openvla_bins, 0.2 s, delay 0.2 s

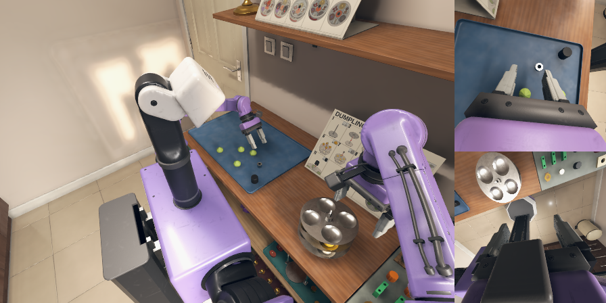R 285 129 518, 10 75 66, 43 56 -70, 94. L 154 -39 1168, 42 90 12, -82 44 -37, 53. Base. Camera 863, -10 -75 -66

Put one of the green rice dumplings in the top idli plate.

128 128 128 128 128 128 255 127 130 132 128 128 128 143 128 128 128
